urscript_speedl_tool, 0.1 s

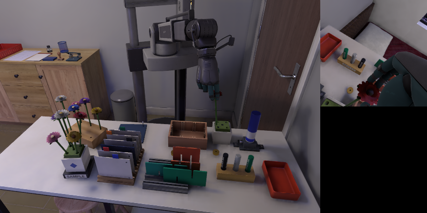R 186 388 689, 22 96 17, -17 21 -96, 33, tips 15 21 121, 24 70 123, 6 69 122, -8 28 64, -17 31 56. Base. Camera 653, -2 53 84, 100 4 0

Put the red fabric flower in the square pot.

speedl(in_tool([-0.002, -0.004, 0.016, -0.02, 0.13, 0.01]), a=5)
rq_move(204)
set_thumb([0.000, 0.000, 0.000])
set_index([0.000, 0.000, 0.000])
set_middle([0.000, 0.000, 0.000])
set_ring([0.000, 0.000, 0.000])
set_little([0.000, 0.000, 0.000])
set_base([0.000, 0.000, 0.00])
